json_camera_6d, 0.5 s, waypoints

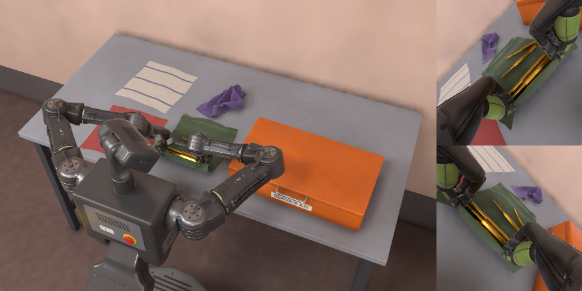R -75 65 1991, -3 72 69, 21 -67 71, 0, tips 13 38 125, 21 49 125, 5 52 126, -13 47 122, -27 49 110. L -224 17 2042, 1 74 67, -66 51 -55, 0, tips 13 -41 124, 19 -53 126, 5 -52 126, -12 -48 121, -28 -49 110. Base. Camera 1562, -2 -67 -74
{"right": {"position": [-0.075, 0.065, 1.991], "rotation": [-0.977, -0.168, 0.133, 0.213, -0.672, 0.709], "gripper": 0.000, "thumb": [0.013, 0.038, 0.125], "index": [0.021, 0.049, 0.125], "middle": [0.005, 0.052, 0.126], "ring": [-0.013, 0.047, 0.122], "little": [-0.027, 0.049, 0.110]}, "left": {"position": [-0.224, 0.017, 2.042], "rotation": [0.750, 0.441, -0.494, -0.662, 0.506, -0.553], "gripper": 0.000, "thumb": [0.013, -0.041, 0.124], "index": [0.019, -0.053, 0.126], "middle": [0.005, -0.052, 0.126], "ring": [-0.012, -0.048, 0.121], "little": [-0.028, -0.049, 0.110]}, "base": [0.000, 0.000, 0.000]}

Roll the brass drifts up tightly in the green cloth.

{"right": {"position": [-0.065, 0.055, 2.010], "rotation": [-0.977, -0.167, 0.133, 0.212, -0.669, 0.713], "gripper": 0.000, "thumb": [0.018, 0.068, 0.113], "index": [0.019, 0.033, 0.118], "middle": [0.005, 0.044, 0.122], "ring": [-0.013, 0.047, 0.122], "little": [-0.027, 0.049, 0.110]}, "left": {"position": [-0.216, 0.005, 2.061], "rotation": [0.751, 0.443, -0.489, -0.660, 0.506, -0.556], "gripper": 0.001, "thumb": [0.019, -0.068, 0.113], "index": [0.019, -0.035, 0.118], "middle": [0.005, -0.044, 0.122], "ring": [-0.012, -0.048, 0.122], "little": [-0.028, -0.048, 0.110]}, "base": [0.000, 0.000, 0.000]}
